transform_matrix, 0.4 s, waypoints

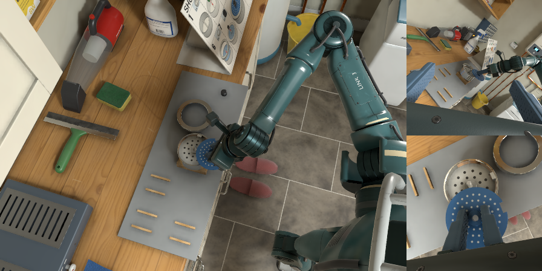R 435 -260 122, 46 -15 -88, -31 -95 0, 20. L 431 201 297, 35 -94 -7, -84 -34 42, 110. Base. Camera 354 106 1064, 11 -39 -91, -98 -19 -4
right matrix: 0.833 -0.309 0.460 0.435 -0.273 -0.951 -0.145 -0.260 0.482 -0.005 -0.876 0.122; gripper: 0.020
left matrix: 0.419 -0.839 0.347 0.431 0.083 -0.345 -0.935 0.201 0.904 0.421 -0.074 0.297; gripper: 0.110
base: 0.000 0.000 0.000

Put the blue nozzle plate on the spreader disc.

right matrix: 0.835 -0.302 0.460 0.449 -0.266 -0.953 -0.143 -0.264 0.481 -0.003 -0.877 0.121; gripper: 0.000
left matrix: 0.419 -0.839 0.347 0.430 0.083 -0.345 -0.935 0.201 0.904 0.421 -0.075 0.297
